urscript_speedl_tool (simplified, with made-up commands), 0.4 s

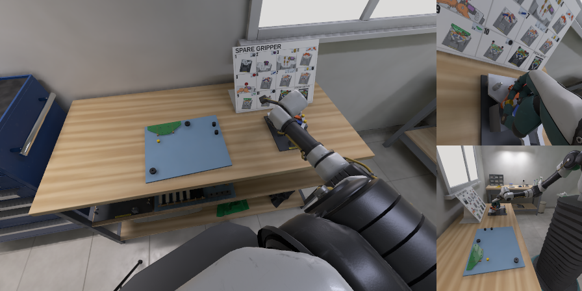R 278 623 604, 3 100 3, 33 -4 94, 2, tips 18 34 106, 19 57 108, 7 45 66, -10 42 59, -22 41 53. Base. Head -31 53. Camera 1494, 0 80 59, 100 0 0

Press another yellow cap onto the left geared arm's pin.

speedl(in_tool([-0.001, -0.002, 0.015, 0.00, 0.00, 0.00]), a=5)
rq_move(255)
set_thumb([0.002, 0.005, -0.002])
set_index([0.000, -0.003, -0.003])
set_middle([0.000, 0.000, -0.005])
set_ring([0.000, 0.002, -0.005])
set_little([0.000, 0.001, -0.003])
set_base([0.000, 0.000, 0.000])
set_head([0.00, 0.00])
